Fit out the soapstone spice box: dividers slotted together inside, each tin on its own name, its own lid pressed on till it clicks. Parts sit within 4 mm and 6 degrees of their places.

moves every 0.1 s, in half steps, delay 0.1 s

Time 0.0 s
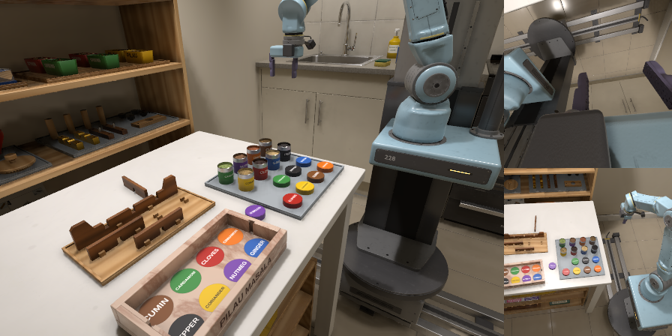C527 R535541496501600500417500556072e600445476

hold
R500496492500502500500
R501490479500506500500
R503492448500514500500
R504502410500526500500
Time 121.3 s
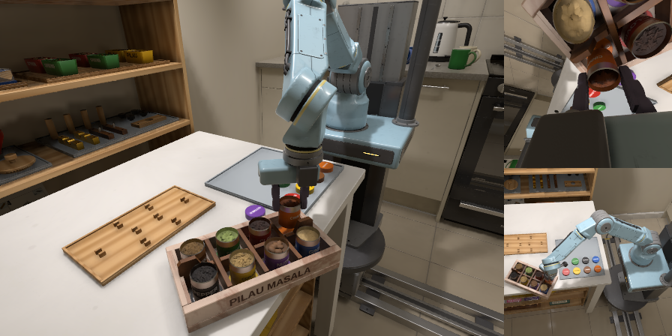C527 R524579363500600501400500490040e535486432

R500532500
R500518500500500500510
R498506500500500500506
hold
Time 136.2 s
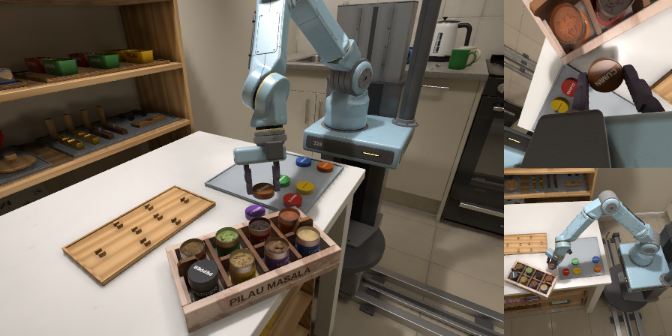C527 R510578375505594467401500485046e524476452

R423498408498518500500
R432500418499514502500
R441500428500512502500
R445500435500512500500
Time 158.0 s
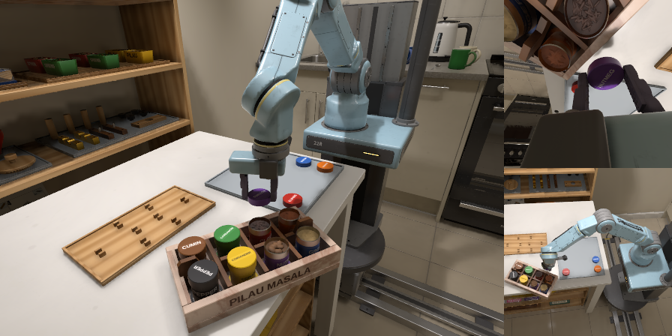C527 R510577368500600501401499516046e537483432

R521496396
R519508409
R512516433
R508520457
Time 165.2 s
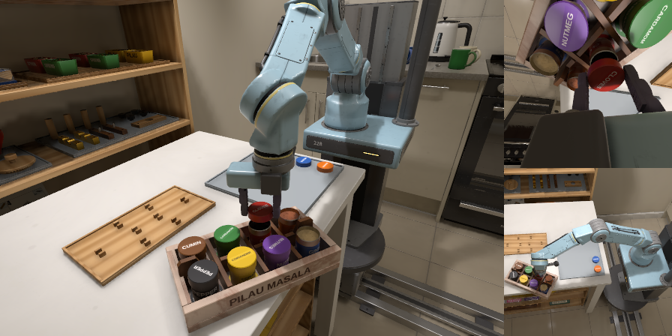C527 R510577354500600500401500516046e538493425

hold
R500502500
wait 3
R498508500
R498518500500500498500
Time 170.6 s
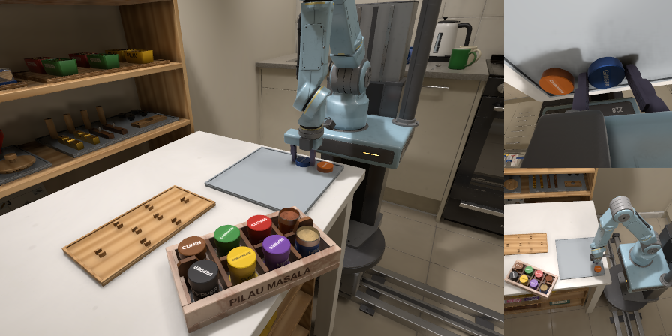C527 R544594440507599510418500557047e546463449

R500500500500500500490
R500496500500500500490
R500492498
R500480492
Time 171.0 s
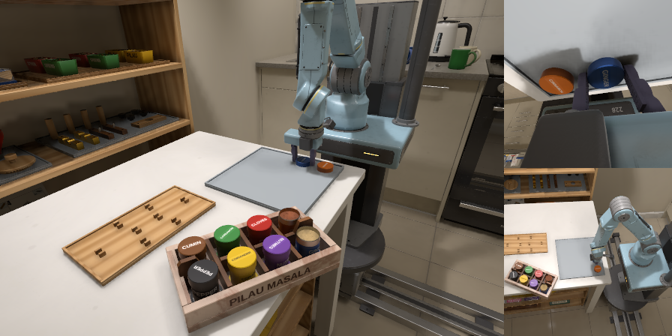C527 R543594441507599510418500557046e546463449

R497468480500498500500
R492456444500496500500
R487450406500492500500
R484454378500490500500
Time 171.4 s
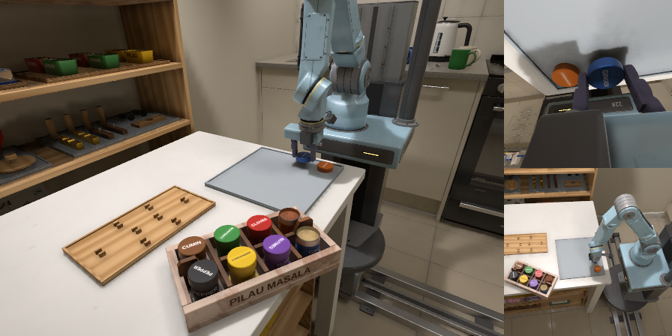C527 R543587435507599510417500556046e550459453

R482464369500490500500
R480472361500488498500
R479476359500488498500
R479482359500490500500
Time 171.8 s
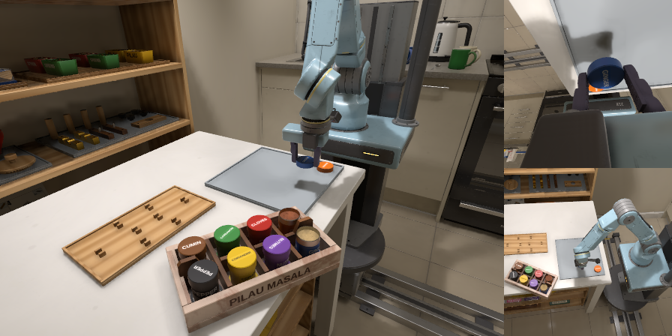C527 R539579406506599511413500548046e552462447

R481486358498490500500
R481490367498490500500
R481492375498490500500
R485498388498490500500
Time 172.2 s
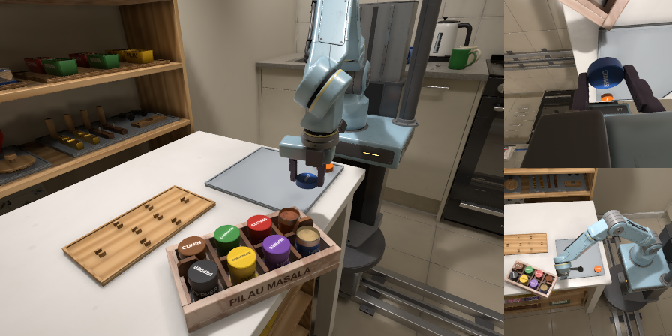C527 R535575376505599512409500541046e550475433

R485502399500492500500
R486506409500494500500
R488510427498494500500
R492512451
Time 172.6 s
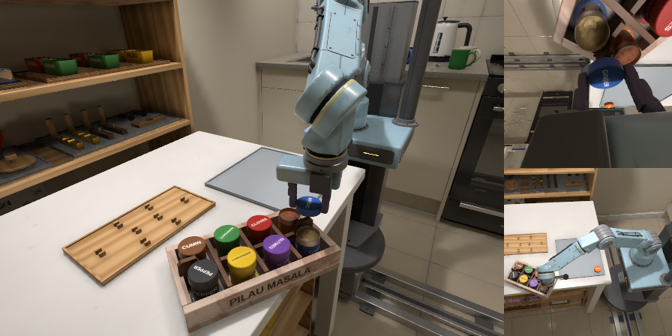C527 R531575353505599512407500536046e550492419

R495510472498498500500
R497508488
R500504498
hold
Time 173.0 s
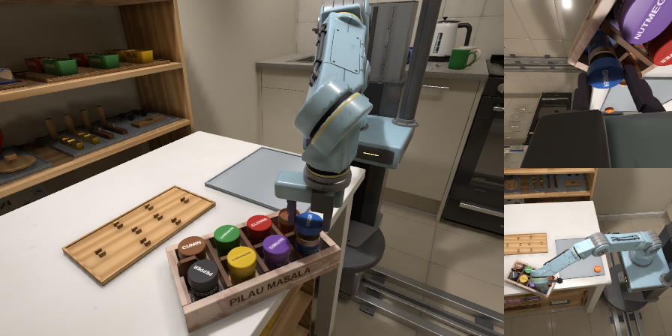C527 R530577346504599512406500534046e550501415

hold
hold
hold
R500510500
R498520500
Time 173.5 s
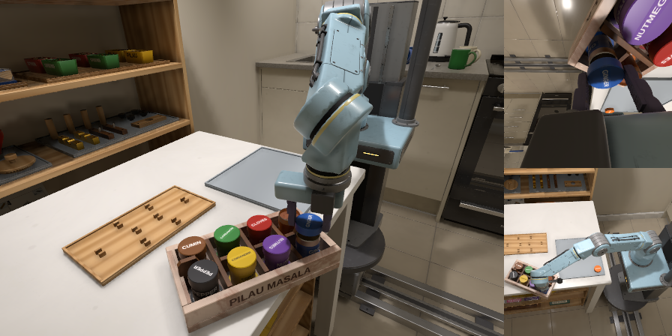C527 R530577346504599511406500534046e550501415

R498524500
R500526500
R500526500
R500528500
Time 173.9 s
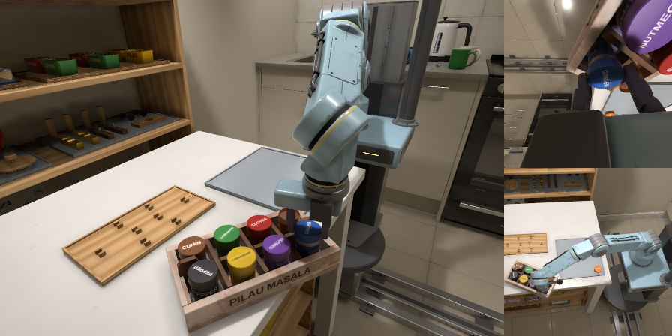C527 R530582346504599511406500534046e549503414

R500520500
R500522500
R500522500
hold
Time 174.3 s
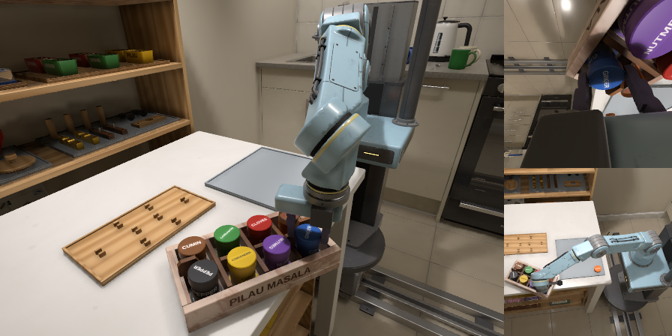C527 R530584346503599511406499534047e550504413

hold
hold
R500508500501500498510
R500502500500500500505
R502498500
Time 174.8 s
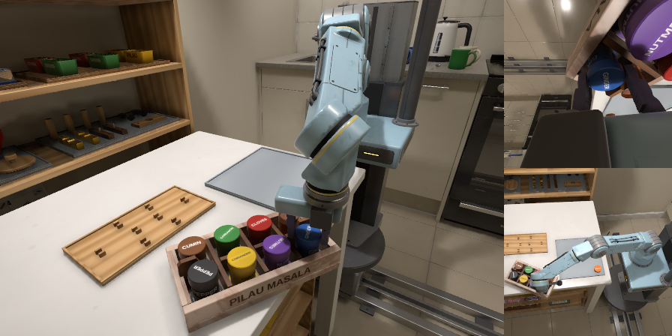C527 R530584346503599511406499534046e550505413

R504488499
R501478498
R500464502
R505456521500508500500
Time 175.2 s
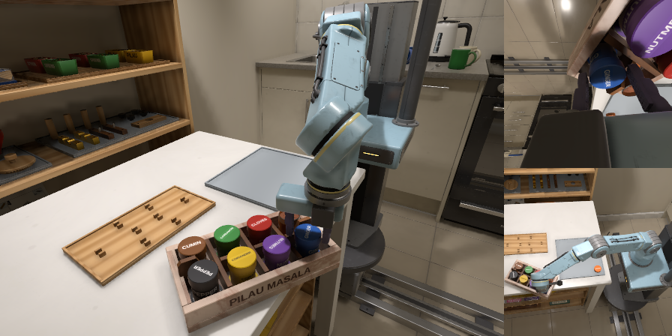C527 R531582346503599511406499534051e550503414

R513460544500516500500
R518474566498524500500
R524490579496528501500e501414555
R526498586496532501503
